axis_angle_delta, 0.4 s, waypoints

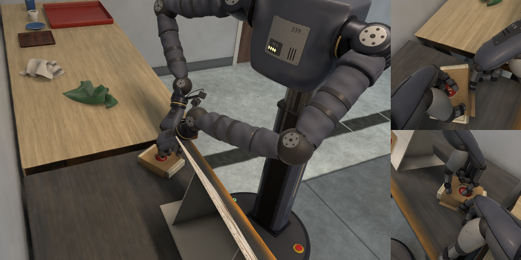R 307 -227 798, -4 34 -94, 98 18 3, 68, tips 15 -12 123, 15 98 126, 6 44 74, -10 40 66, -22 39 60. L 381 -189 825, -23 -5 -97, -61 78 10, 17, tips 15 -24 124, 15 -68 125, 6 -44 74, -10 -40 66, -22 -39 60. Camera 1034 526 1639, -59 -55 -59, -72 69 7

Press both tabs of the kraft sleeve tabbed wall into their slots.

right rotation: -0.03 0.90 0.42 0.3; gripper: 7.1; thumb: 0.0 0.0 0.0; index: 0.0 0.8 -0.2; middle: 0.0 0.0 -0.1; ring: 0.0 0.0 0.0; little: 0.0 0.1 0.0
left position: -0.4 0.4 -1.2; rotation: 0.62 0.78 0.03 0.5; gripper: 2.0; thumb: 0.0 0.3 0.1; index: 0.0 0.0 0.1; middle: 0.0 0.0 0.0; ring: 0.0 0.0 0.0; little: 0.0 0.0 0.0
